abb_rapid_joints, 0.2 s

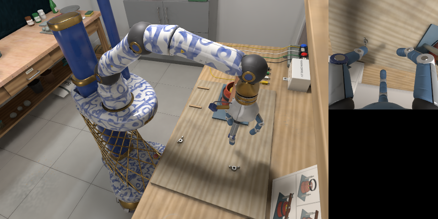R joints -4 45 13 59 -9 77 -82, 634 105 987, -1 0 -100, -12 99 0, 74, tips 0 -48 147, 37 21 144, -39 22 146. Torso joints 506. Base. Camera 814 -357 1572, -54 46 -70, 73 68 -12
MoveAbsJ [-3.7,45.4,13.2,58.7,-9.4,77.4,-81.6], vmax, fine, tool0;
g_MoveTo 74.1;
Set_thumb [0.0,-48.4,146.7];
Set_index [36.6,21.4,144.2];
Set_middle [-38.5,22.1,146.3];
Set_torso [506.3];
Set_base [0.0,0.0,0.0];

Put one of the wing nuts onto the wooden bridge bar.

MoveAbsJ [0.7,49.4,15.2,56.0,-12.0,76.1,-98.1], vmax, fine, tool0;
g_MoveTo 57.1;
Set_thumb [0.0,-37.4,138.7];
Set_index [31.6,18.4,138.2];
Set_middle [-28.5,16.1,133.3];
